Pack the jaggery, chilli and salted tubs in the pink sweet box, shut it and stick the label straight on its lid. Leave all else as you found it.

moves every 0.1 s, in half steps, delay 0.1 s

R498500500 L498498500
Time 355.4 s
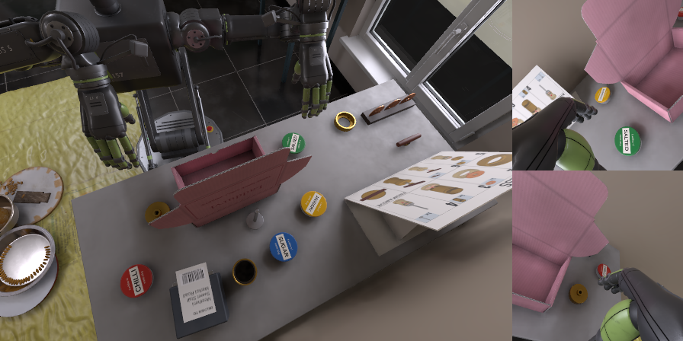C567 R433625320499600500522500403096t515488623i521606624m504606625r487607622l472604602e352589332 L536630359500600499478501598096t515512623i521394624m504394625r487393622l472396602e535633436

R498496500 L498494500
R498488500e504488500 L498486498e500492500
R498476500e504476500 L498476498e500480500
R498466500e504464500 L498464500e500470498
R498456500e504458500 L498456500e500460500
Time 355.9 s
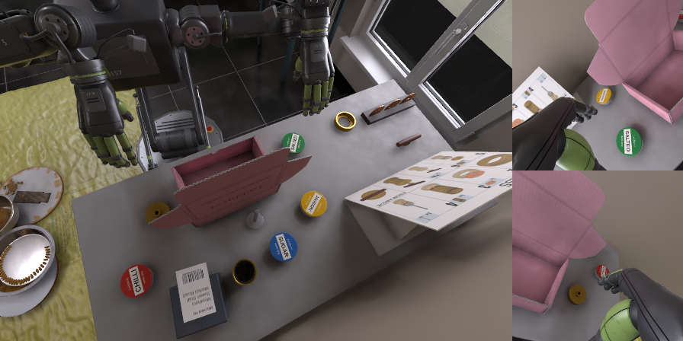C567 R433620320499600500522500403096t515488623i521606624m504606625r487607622l472604602e352585333 L536625359500600499478501598096t515512623i521394624m504394625r487393622l472396602e535629436

R498448500e504452502 L498446500e500450502
R498446498e504454502 L498446500e500448502
R498452500e504456502 L498452500e500456500
R498458500e504458500 L498456498e500462498
R498458500e504458500 L498456498e500462498
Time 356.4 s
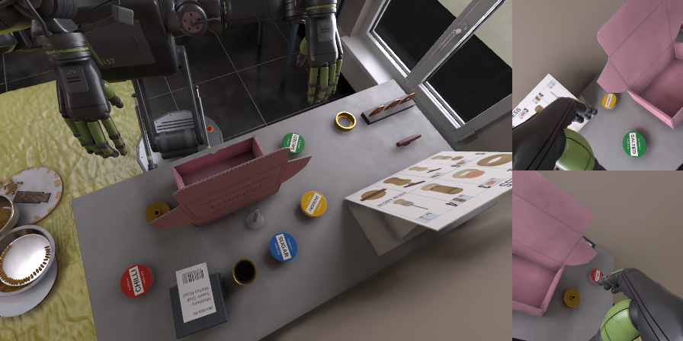C567 R433607320499600500522500403096t515488623i521606624m504606625r487607622l472604602e352573333 L536612359500600499479501598096t515512623i521394624m504394625r487393622l472396602e535615436

R498456498e504458500 L496456500e500460500
R498460500e504458500 L496460500e500464500
R498460500e504458500 L498458500e500464498
R496458500e504458500 L498456500e500462498
R496456500e504458500 L498456500e500462500
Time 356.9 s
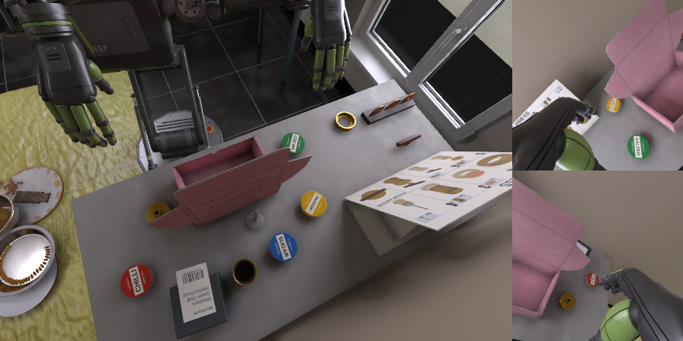C567 R433596320499600500522500403096t515488623i521606624m504606625r487607622l472604602e352561333 L536601359500600499478501598096t515512623i521394624m504394625r487393622l472396602e535604437

R498456500e504458500 L496456500e500462498
R498460500e506458500 L498458500e500464498
R498458500e504458500 L498458500e500462498
R498458500e504458500 L498458500e500464498
R498458500e504458500 L496456500e500462498
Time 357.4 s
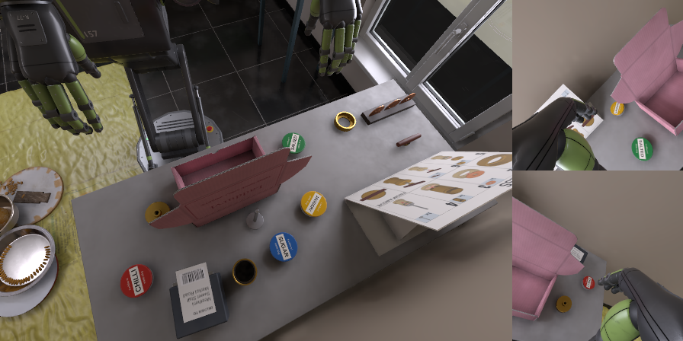C567 R433585320499600500522500403096t515488623i521606624m504606625r487607622l472604602e352550333 L536590359500600499478501598096t515512623i521394624m504394625r487393622l472396602e535593436

R496458500e504458500 L496456500e500462500
R496464500e504460498 L498462500e500468498
R498474500e504466498 L498472500e500482496
R498486500e504480498 L498486500
hold
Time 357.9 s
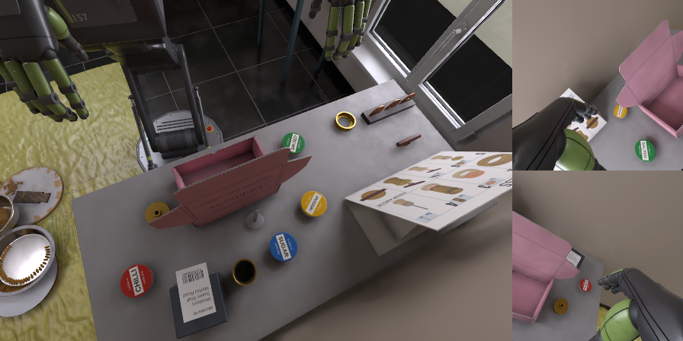C567 R433577320499600500522500403096t515488623i521606624m504606625r487607622l472604602e351541332 L536582359500600499478501598096t515512623i521394624m504394625r487393622l472396602e535585436

hold
hold
hold
hold
B501503503
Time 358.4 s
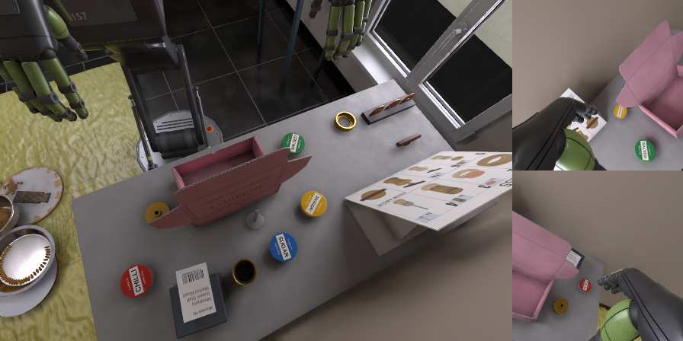C567 R433577320499600500522500403096t515488623i521606624m504606625r487607622l472604602e351541332 L536582359500600499478501598096t515512623i521394624m504394625r487393622l472396602e535585436

R498498502 L498496500 B505512513
B509525526
B513537537
B515545544
B516548546
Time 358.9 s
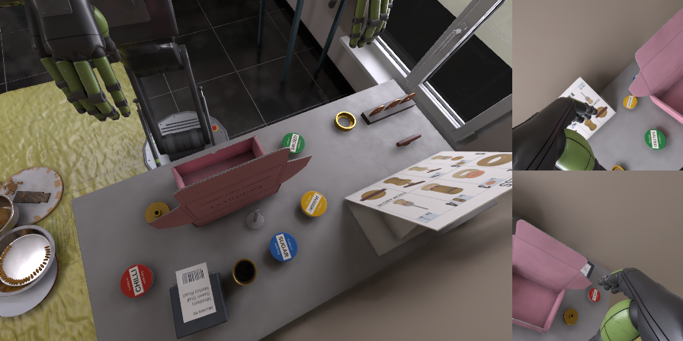C567 R458577322499600500532500405096t515488623i521606624m504606625r487607622l472604602e377541326 L556582371500600499468501595096t515512623i521394624m504394625r487393622l472396602e548586448

B514545544
B512537537
B509525527
B504512513
hold
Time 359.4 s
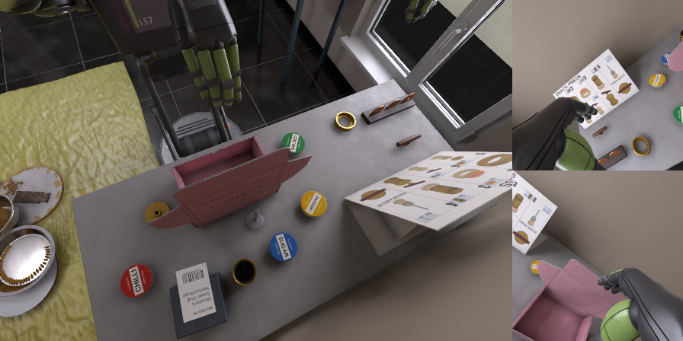C567 R489577329499600500543500410096t515488623i521606624m504606625r487607622l472604602e405541322 L580582390500600499457501590096t515512623i521394624m504394625r487393622l472396602e562585464

hold
hold
hold
hold
hold
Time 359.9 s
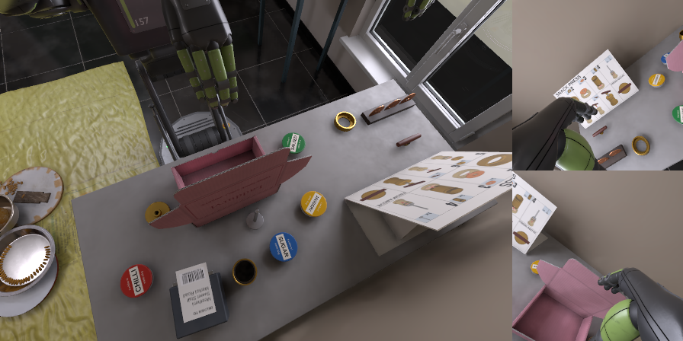C567 R488577328499600500543501410096t515488623i521606624m504606625r487607622l472604602e406541323 L579582389500600499458501591096t515512623i521394624m504394625r487393622l472396602e561586464

hold
hold
hold
R475514484t500502501i500498501m500498500r500498500l500498501 L483524487500502500500t500498501i500502501m500502500r500502500l500502501
R456532465t500504501m500499500r500497500 L470554472t500496501m500501500r500503500
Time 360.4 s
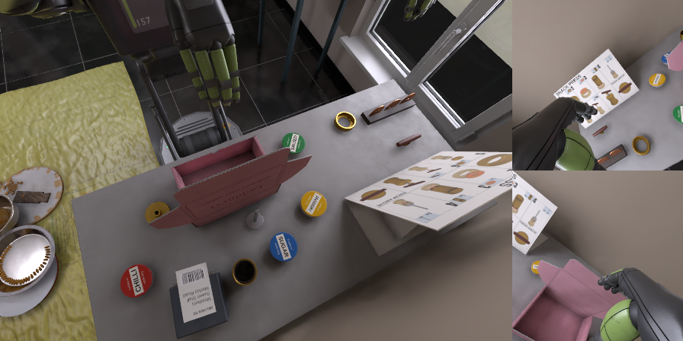C567 R486578327499600500543500410096t515488623i521605624m504606625r487606622l472604603e404542322 L578583388500600499458501591096t515512623i521395624m504394625r487394622l472396603e562587463

R435548444t500513503i500493502m500496500 L457578457502504500500t500487503i500506502m500504501
R422556435t500501500i500499500m500498500 L449586451502504500500t500499500i500501500m500502500
R418560433 L445592449500506500500
R420558433t500494499e411546484 L445594450t500506499
R424558431i500501500e414544493 L447594451500504500500
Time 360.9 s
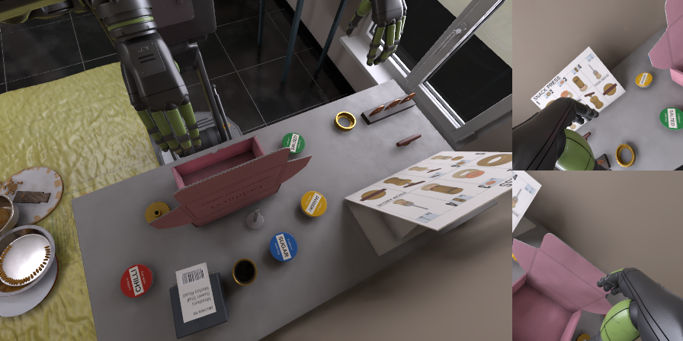C567 R467593310499600500543500410096t515492624i521603625m504603625r488604622l472602603e381555314 L565607375500600500462500592094t515508624i521401626m504397625r488396622l472398603e561598462

R428558429 L449594451500506500500i500496499
R433560424 L449594453e503502488
R437562418500498500500 L451594453500504498500e504534472
R445564414 L449594449500504498500
R453566415498498500500 L447594449500506500500
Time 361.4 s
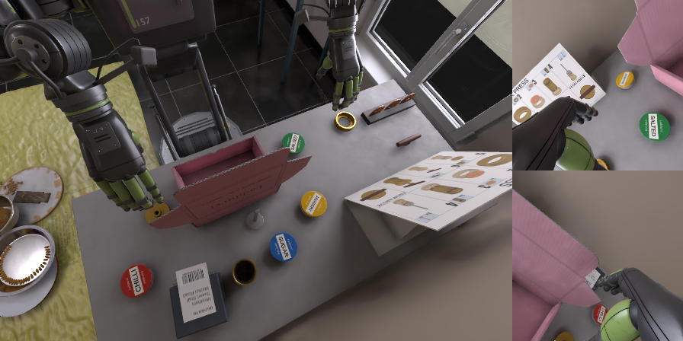C567 R450610289499600501544501410096t515490624i521603625m504603625r488604622l472602603e362568314 L551633361500600500466500594096t515510624i521397625m504397625r488396622l472398603e561605456

R457570415498498500500 L445596450500506500500
R459572417498496500500 L449594453500504500500
R459576421e484532503 L456578459500504498500
R459580423500498498500 L464560470500504498500
R461580425498496498500 L479532485
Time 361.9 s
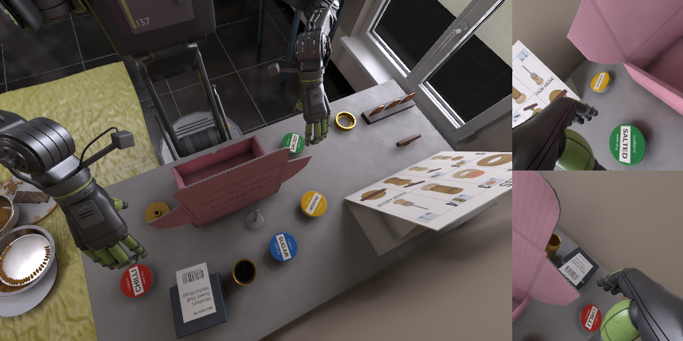C567 R440631266500600501547501412096t515490624i521603625m504603625r488604622l472602603e356579315 L539655349500600500471500596096t515510624i521397625m504397625r488396622l472398603e555625443

R462584428498496500500
R462584428498496500500 L500498502
R466580430
R472570440498498498500
R481552455
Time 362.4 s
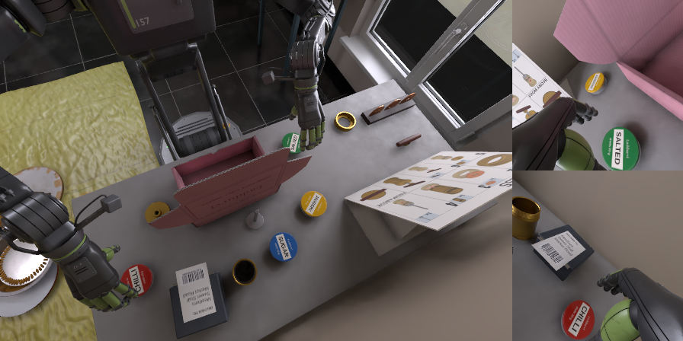C567 R431653247500600500550500413096t515490624i521603625m504603625r488604622l472602603e359589314 L538656348500600500471500596096t515510624i521397625m504397625r488396622l472398603e554626443

R489526477 L500498502
R498506494500500500500
Re506494496
hold
hold
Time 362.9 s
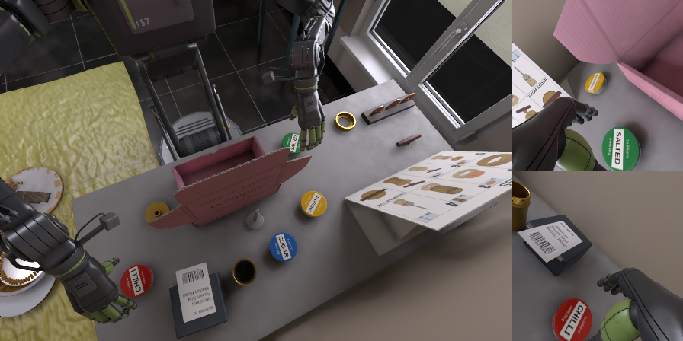C567 R430657243500600500550500413096t515490624i521603625m504603625r488604622l472602603e361590313 L538657348500600500471500596096t515510624i521397625m504397625r488396622l472398603e555627442

hold
hold
R500498504 L500498502
R500496504 L500496502
hold
hold
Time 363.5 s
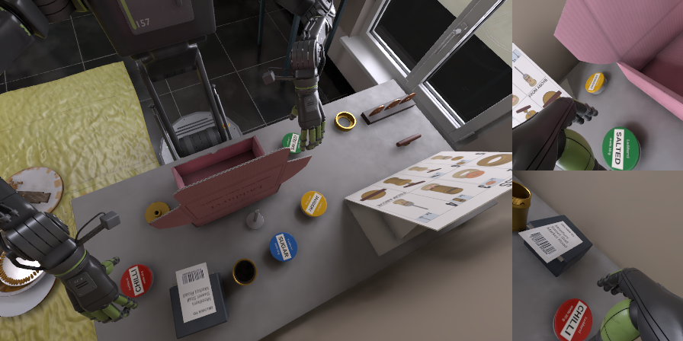C567 R430657244500600500550500413096t515490624i521603625m504603625r488604622l472602603e361590313 L538656348500600500471500596096t515510624i521397625m504397625r488396622l472398603e555626442

hold
L496528502
L492558500
L492570500
L496566502t500492500i500504500m500506500r500506500l500502501
L498554502t500486501i500511500m500512500r500512500l500507503
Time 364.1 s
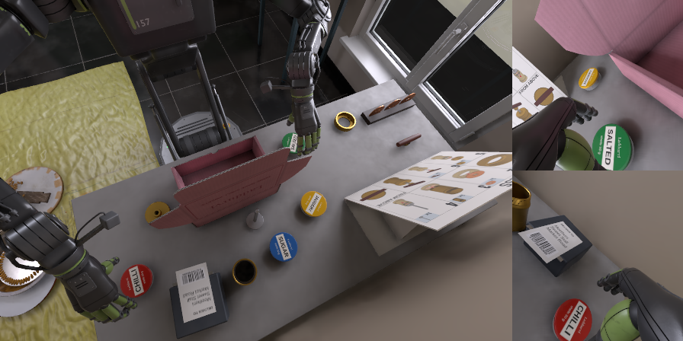C567 R430657243500600500550500413096t515490624i521603625m504603625r488604622l472602603e361590313 L537668347500600500471500596096t515509624i521397625m504397625r488396622l472398603e551631445

L498540502t500487500i500512500m500512500r500512500
L500518502t500490500i500511500m500512500r500512500l500505503
L500504502t500501500i500501500m500505500r500505500l501509503
Lt500497500i500501500m500500499r500504500l501507503
Lt500489501i500502501m500500499
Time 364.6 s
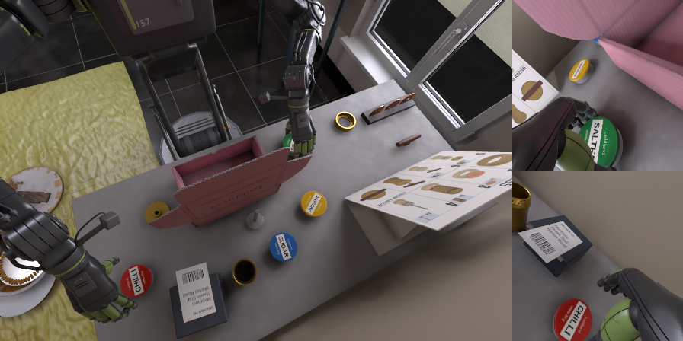C567 R430657243500600500550500413096t515490624i521603625m504603625r488604622l472602603e361590313 L537675348500600500471500596074t515499624i521409625m504410625r488412622l472409608e550633445

Lt500482500i500507500m500501500
Lm500504500l500501500
Lt500487499i500509500m500505500r500502500
L500492502m500506500r500503500l500501500
L498468500t500488500
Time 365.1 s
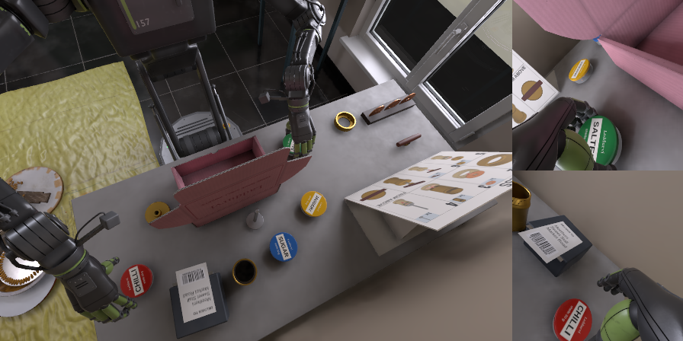C567 R430657243500600500550500413096t515490624i521603625m504603625r488604622l472602603e361590313 L537675348500600500471500596070t515494624i521409625m504408625r487413622l473412609e550633445

L494440498500504500500t500487500
L477418489500516500500
L455410477500528500500
L436418466500532502500
L421432457500530502500
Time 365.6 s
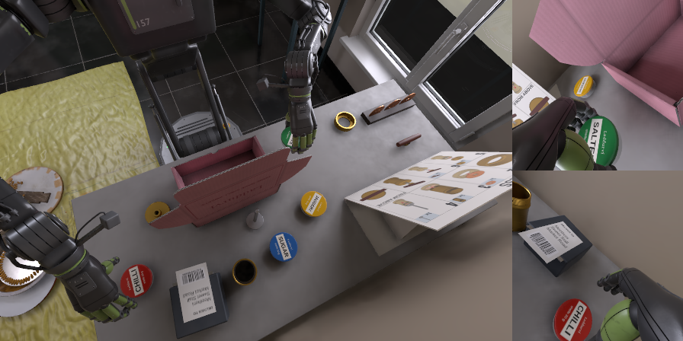C567 R430657244500600500550500413096t515490624i521603625m504603625r488604622l472602603e361590313 L530657344501600500484500599070t515495624i521410625m504409625r487414622l473412609e553630435

L411446454500528500500
L405458452500526500500
L403474452500526500500
L405488452500526502500
L422504461500528502500
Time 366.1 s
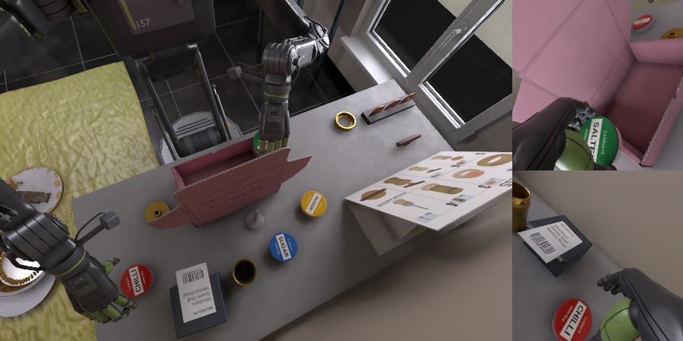C567 R430657243500600500550500413096t515490624i521603625m504603625r488604622l472602603e361590313 L506646331500600500510500599070t515495624i521410625m504409625r487414622l473412609e546633410

L446516473500528502500
L473514488498518500500
L492506500498506500500
hold
L502498502
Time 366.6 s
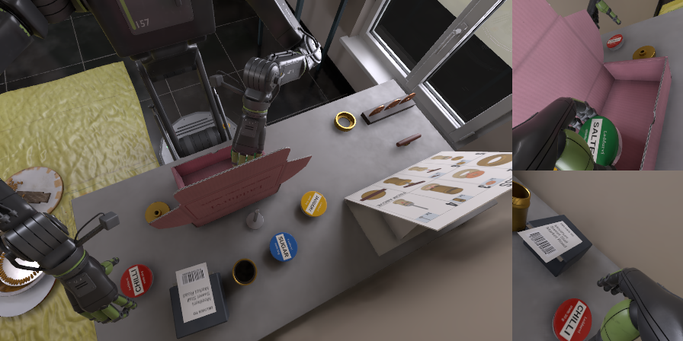C567 R430657243500600500550500413096t515490624i521603625m504603625r488604622l472602603e360590314 L495649326500600500526500597070t515495624i521410625m504409625r487414622l473412609e542634405

hold
hold
R502526504 L500524504
R504556504 L500554504
R504572504 L500574504
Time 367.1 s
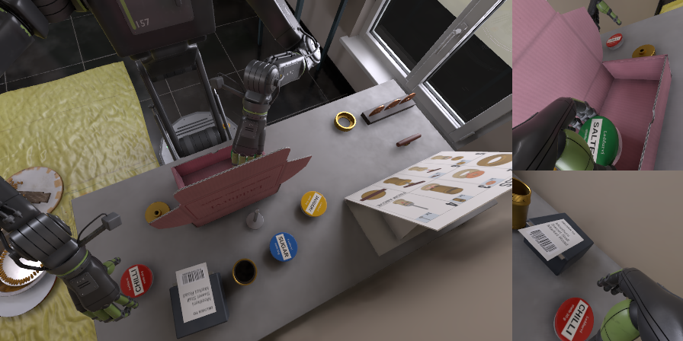C567 R430663244500600500550500413096t515490624i521603625m504603625r488604622l472602603e362593313 L495654326500600500526500597070t515495624i521410625m504409625r487414622l473412609e542636408

R504570504t500508500i500496500m500494500r500494500l500498501 L500576504
R502558504t500514500i500489500m500488500r500488500l500493503 L498566506
R502538504t500513500i500488500m500488500r500488500 L498554506
R500518502t500506500i500489500m500488500r500488500l500495503 L500540504
Rt500501500i500501500m500495500r500495500l501491503 L502528502500500500500t501490500i499506500m500503500
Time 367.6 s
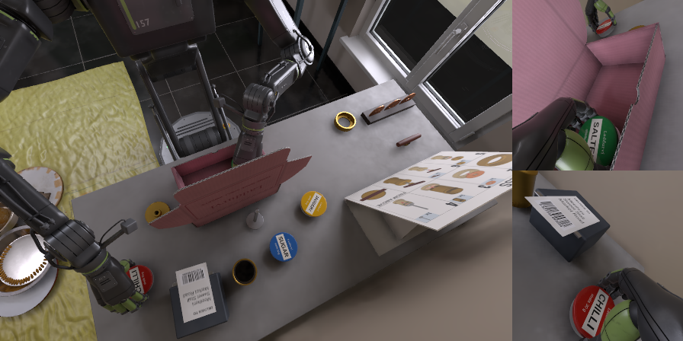C567 R430676244500600500550500413073t515503624i521592625m504590625r488590622l472596606e365600313 L495671326500600500526500597070t515495624i521410625m504409625r487414622l473412609e539642414

Rt500503500i500499500m500501500r500496500 L500514502t500497500i500502500m500501500r500501500
Rt500510500i500498500m500501500r500498500 L500504502t500501500i500499500m500499500r500499500l500499500
Rt500516500i500493500m500498500 Lt500503500i500497500m500497500r500496500
Rt500517500i500491501m500495500 Lt500504500i500495500m500495500r500494500l500496499
Lt500509500i500491500m500492500r500489500l500490496
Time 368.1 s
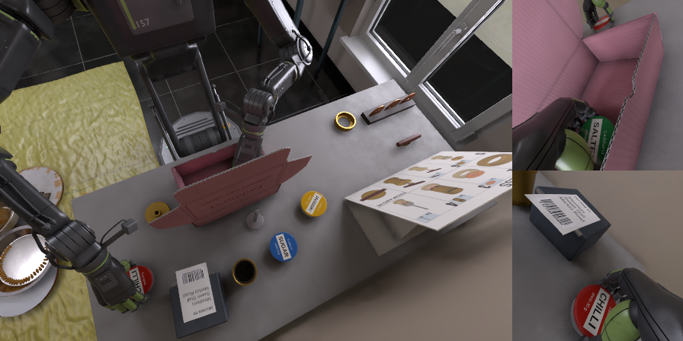C567 R430676244500600500550500413070t515506624i521592625m504591625r488586622l473588609e365600313 L495673326500600500526500597077t516498624i521407625m504406625r487410622l473410609e539642415

Rt501515500i499489501m500493500r500499500l500499500 Lt500507500i500495500m500495500r500491500
Ri499489500 Lm500498500
Rr500499500
Lt500499500
L500494502
L500472502
